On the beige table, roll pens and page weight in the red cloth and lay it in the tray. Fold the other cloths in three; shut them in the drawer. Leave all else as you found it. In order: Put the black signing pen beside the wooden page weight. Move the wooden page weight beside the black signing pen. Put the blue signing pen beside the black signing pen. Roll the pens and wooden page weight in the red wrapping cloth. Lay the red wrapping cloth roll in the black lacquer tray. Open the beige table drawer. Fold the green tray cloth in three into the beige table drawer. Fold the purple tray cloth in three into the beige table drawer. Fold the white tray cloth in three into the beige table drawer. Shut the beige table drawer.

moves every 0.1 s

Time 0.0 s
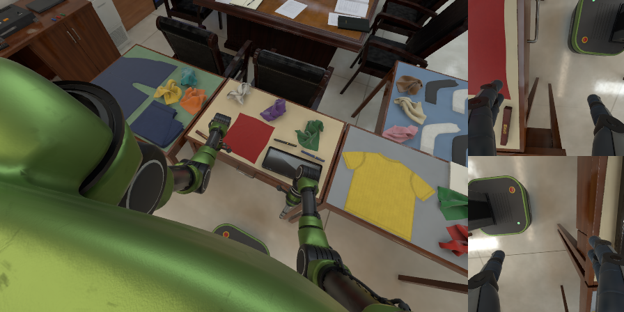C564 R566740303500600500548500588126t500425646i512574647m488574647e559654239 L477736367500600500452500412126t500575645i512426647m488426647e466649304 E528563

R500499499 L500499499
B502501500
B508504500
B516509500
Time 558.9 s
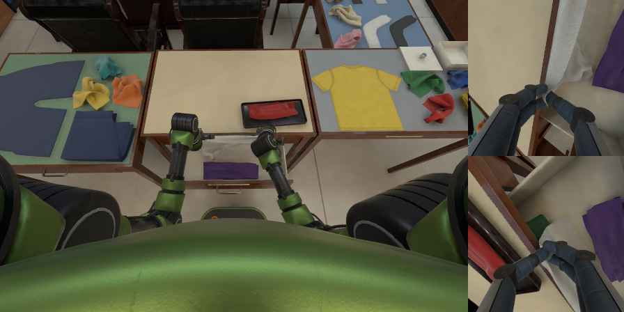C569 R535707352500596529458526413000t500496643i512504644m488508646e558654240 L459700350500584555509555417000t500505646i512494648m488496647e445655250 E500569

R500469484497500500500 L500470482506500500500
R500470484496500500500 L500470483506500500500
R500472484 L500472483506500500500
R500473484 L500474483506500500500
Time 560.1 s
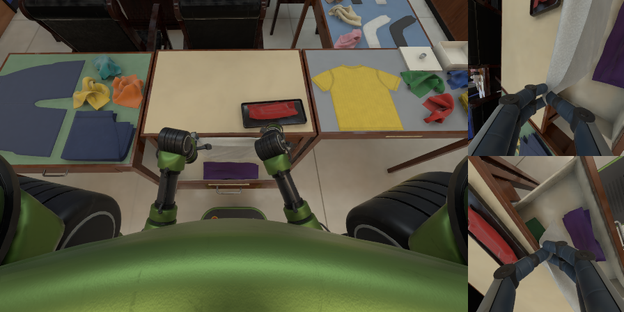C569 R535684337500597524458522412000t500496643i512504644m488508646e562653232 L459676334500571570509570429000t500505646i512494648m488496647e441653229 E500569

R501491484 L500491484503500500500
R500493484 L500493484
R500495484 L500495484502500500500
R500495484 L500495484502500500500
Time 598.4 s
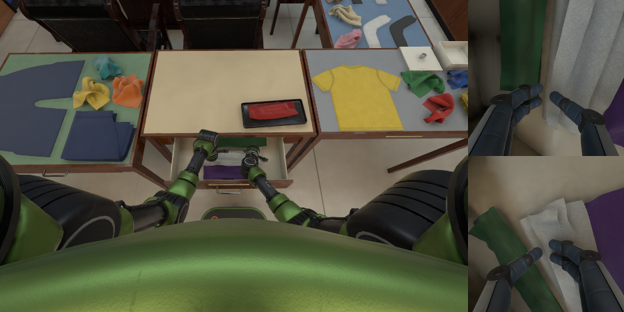C569 R522745347500594534467532411010t500486645i512513647m488513646e555655248 L472742351500588547501547412010t500514645i512487647m488487647e449653263 E500569

L488493489
L487495487
L490496490
hold
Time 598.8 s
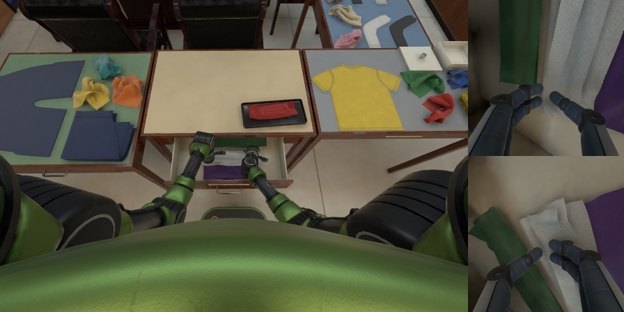C569 R522745347500594534467532411010t500486645i512513647m488513646e555655248 L468740348500588547501547412010t500514645i512487647m488487647e448654258 E500569

hold
hold
hold
L492501496
L485502492
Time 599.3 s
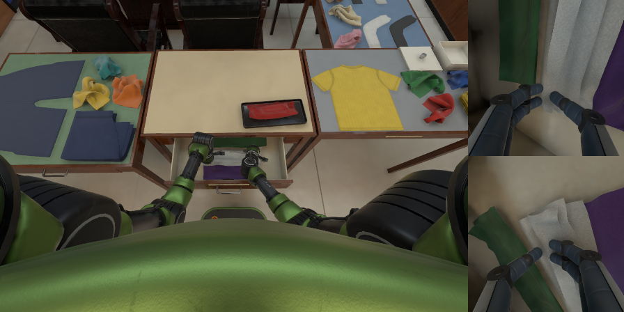C569 R522745347500594534467532411010t500486645i512513647m488513646e554655248 L467740347500588547501547412010t500514645i512487647m488487647e447654257 E500569

L480503489
L479503489
L482504492
L485506494
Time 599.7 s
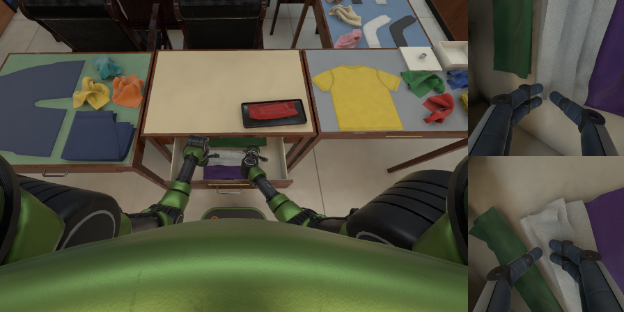C569 R522745347500594534467532411010t500486645i512513647m488513646e555655248 L461741344500588547501547412010t500514645i512487647m488487647e446654253 E500569

L488507497
L491507498
L494504499
hold
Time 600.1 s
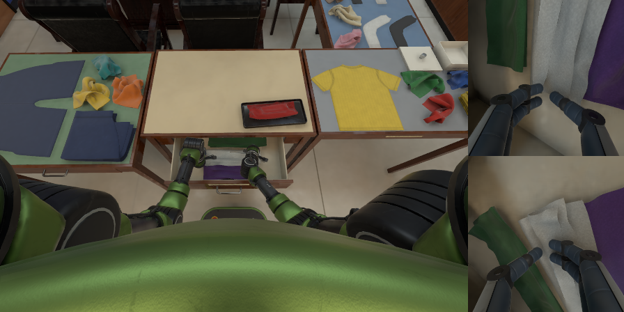C569 R522745347500594534467532411010t500486645i512513647m488513646e555655248 L457743343500588547501547412010t500514645i512487647m488487647e446655253 E500569

hold
hold
L501499501t500504500i500495500m500495500
L501499502t500508500i500492500m500492500
L502499503
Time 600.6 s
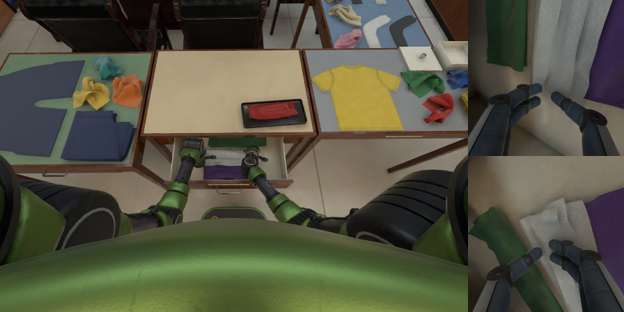C569 R522745347500594534467532411010t500486645i512513647m488513646e555655248 L457743344500588547501547412017t500518645i512483647m488484647e446654253 E500569

L502499503
L502499503m500498500
L502499503t500501500i500498500m500498500
L503499504t500501500
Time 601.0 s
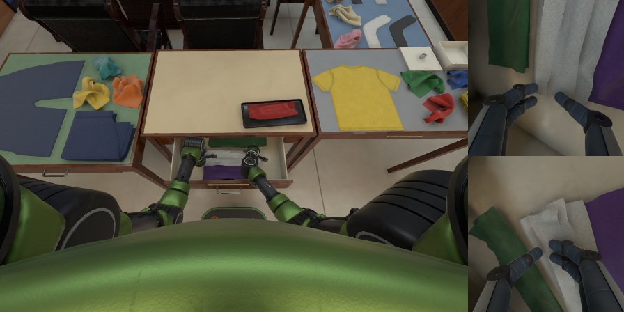C569 R522745347500594534467532411010t500486645i512513647m488513646e555655248 L458743345500588547501547412026t500522645i512479647m488479647e446654255 E500569

L504499505
L504500506
L504500507
L503501507
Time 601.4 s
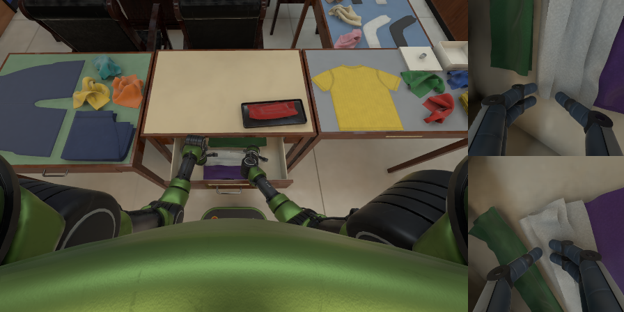C569 R522745347500594534467532411010t500486645i512513647m488513646e555655248 L459743347500588547501547412028t500523645i512478647m488478647e446654257 E500569

L502500507
L501500508
L501500508
L501500508
